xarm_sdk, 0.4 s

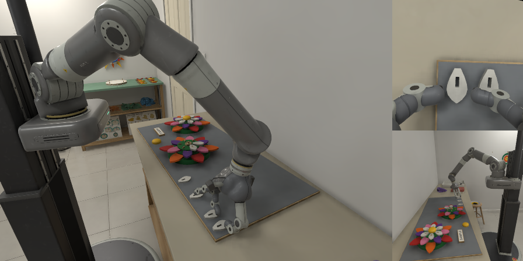R 517 -262 40, -28 -1 -96, -27 96 7, 34, tips 0 -30 158, 30 124 157, 0 28 160, -30 124 157. Base. Camera 362 -762 563, 15 91 -39, 98 -18 -3
arm.set_servo_cartesian([516.9, -261.8, 40.2, 176.0, -15.8, -163.2])
arm.set_gripper_position(192)
arm.move_thumb(0.0, -29.9, 158.0)
arm.move_index(30.3, 124.5, 157.2)
arm.move_middle(0.0, 27.8, 160.3)
arm.move_ring(-30.3, 124.2, 156.8)
base.move(0.0, 0.0, 0.0)

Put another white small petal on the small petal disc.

arm.set_servo_cartesian([517.1, -261.1, 26.5, 176.0, -15.7, -163.2])
arm.set_gripper_position(194)
arm.move_thumb(0.0, -29.6, 158.0)
arm.move_index(30.3, 124.4, 157.3)
arm.move_middle(0.0, 27.9, 160.2)
arm.move_ring(-30.3, 124.0, 157.1)
